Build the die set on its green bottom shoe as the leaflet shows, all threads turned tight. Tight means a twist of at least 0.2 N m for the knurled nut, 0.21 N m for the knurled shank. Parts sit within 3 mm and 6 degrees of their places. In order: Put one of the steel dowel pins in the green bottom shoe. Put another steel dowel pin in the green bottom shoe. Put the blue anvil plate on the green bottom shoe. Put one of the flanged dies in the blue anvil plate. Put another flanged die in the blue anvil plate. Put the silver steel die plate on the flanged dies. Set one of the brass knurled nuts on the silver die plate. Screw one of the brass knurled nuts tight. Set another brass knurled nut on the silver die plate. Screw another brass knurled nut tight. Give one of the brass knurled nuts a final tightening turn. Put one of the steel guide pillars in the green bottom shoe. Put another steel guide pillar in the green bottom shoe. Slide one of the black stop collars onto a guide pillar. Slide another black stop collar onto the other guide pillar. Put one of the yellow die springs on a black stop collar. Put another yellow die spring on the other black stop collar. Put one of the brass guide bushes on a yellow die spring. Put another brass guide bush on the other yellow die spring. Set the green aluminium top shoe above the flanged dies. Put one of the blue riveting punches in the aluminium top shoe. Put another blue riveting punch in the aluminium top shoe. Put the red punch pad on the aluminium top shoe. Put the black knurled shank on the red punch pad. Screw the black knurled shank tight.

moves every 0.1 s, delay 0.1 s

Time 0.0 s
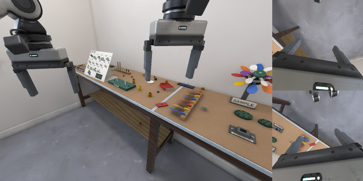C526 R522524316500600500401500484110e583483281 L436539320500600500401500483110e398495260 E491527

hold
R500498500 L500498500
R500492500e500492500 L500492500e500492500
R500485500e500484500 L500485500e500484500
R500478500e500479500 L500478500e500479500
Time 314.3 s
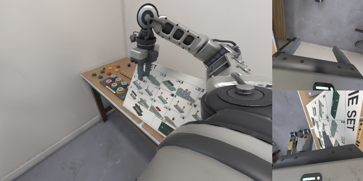C540 R508562345500600500570500571033e570536338 L394534266500600500431500428110e395490198 E454540

B572500501
B571500501
B569500501
B567500500
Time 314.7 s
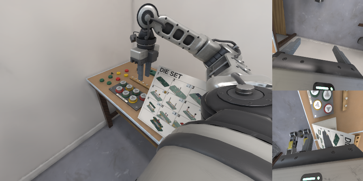C539 R508562345500600500570500571033e573536335 L394533266500600500431500428110e398490195 E454540

B564500500
B562500500
B560500500
B557500500
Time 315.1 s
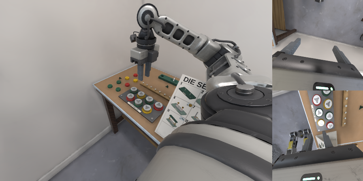C539 R508562345500600500570500571033e573536335 L394533266500600500431500428110e398490195 E454540

B553500501
B550500501
B547500500
B544500500
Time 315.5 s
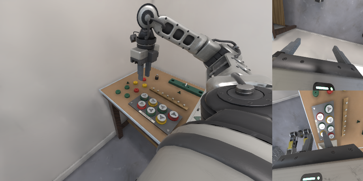C539 R508562345500600500570500571033e573536335 L394533266500600500431500428110e398490195 E454540

B540500500
B535500500
B531500500
B528500501
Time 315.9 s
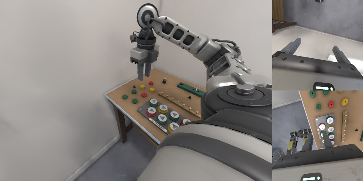C540 R508562345500600500570500571033e573536335 L394534266500600500431500428110e398490195 E454540

B524500501
B519500500
B515500500
B511500500
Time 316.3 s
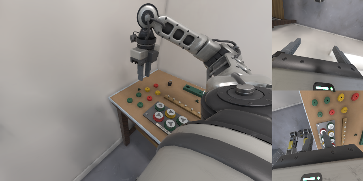C540 R508562345500600500570500571033e573536335 L394534266500600500431500428110e398490195 E454540

B506500500
hold
hold
hold
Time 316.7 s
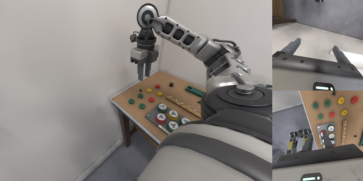C539 R508562345500600500570500571033e573536335 L394533266500600500431500428110e398490195 E454540

hold
R512502504
R526503508
R542505512
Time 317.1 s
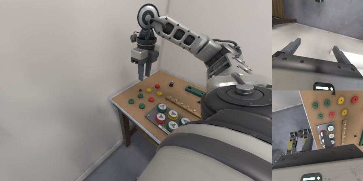C539 R510562345500600500570500571033e575535334 L394534266500600500431500428110e398490195 E454540

R553506515500499500540
R560507517500499500540
R563508519500500500539e535474454
R564508519
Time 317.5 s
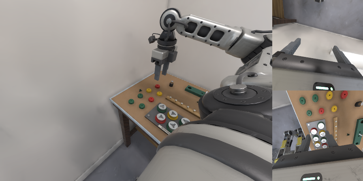C539 R531565352500600500570500572066e593524318 L393533266500600500431500428110e398490195 E454540

R564508519
R564508519
R564508519
R563509519
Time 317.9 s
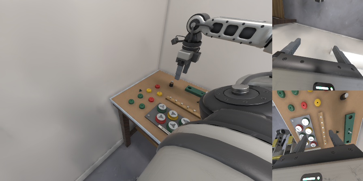C539 R559568360499600500570501571073e602517302 L393534266500600500431500428110e398490195 E454540

R563509520500499499500e503502494
R564509520e501505500
R563510519e499505505
R562511519e497507510
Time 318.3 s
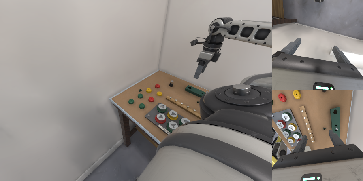C539 R590573369500600500570501572073e603517299 L393533266500600500431500428110e398490195 E454540

R558512519500499500500
R547512516
R535514512
R518523507
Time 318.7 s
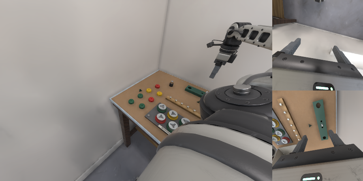C539 R611577376499600499569501572073e601520305 L393533266500600500431500428110e398490195 E454540

R505535503
R499547501
R498553501
R499544501
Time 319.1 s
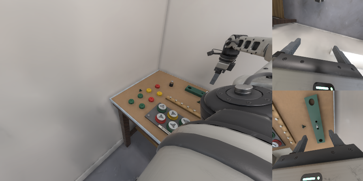C539 R616591377500600499569501572073e600524309 L394533266500600500431500428110e398490195 E454540

R499530500
R499515500
hold
R500500500
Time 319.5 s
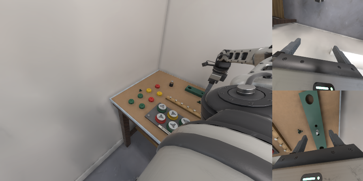C539 R616605377500600500569500572073e598527312 L393533266500600500431500428110e398490195 E454540

hold
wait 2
R500510498
R500521497500501500500e499507502
R499531499e496512507
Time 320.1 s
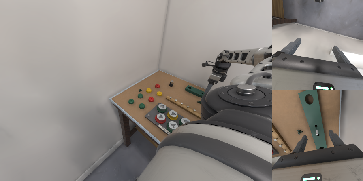C539 R616607377500600500569500572073e598527312 L394533266500600500431500428110e398490195 E454540

R499535500
R500524500
R501510500
hold
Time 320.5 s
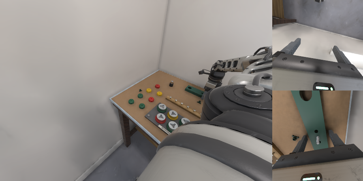C540 R616619377500600499570500572073e595532316 L394533266500600500431500428110e398490195 E454540

R500501500
R500501500500500500460
R500500500500500500460
R500500500500500500460
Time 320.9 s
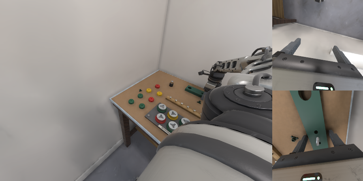C539 R616620377500600500570500572065e595532316 L394533266500600500431500428110e398490195 E454540

R500500500500500500490
R500500500500500500490
R500500500500500500490
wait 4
R500489500
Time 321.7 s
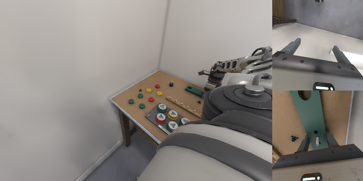C539 R616620377500600500570500572053e595532316 L394533266500600500431500428110e398490195 E454540

R500476500
R501460500
R500449500
R500445500
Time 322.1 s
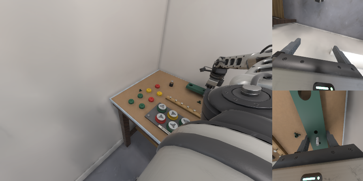C540 R616612377500600499570500572053e597529312 L393533266500600500431500428110e398490195 E454540

R500445500
R499448500
R498452500
R495463500501500500500e503496495
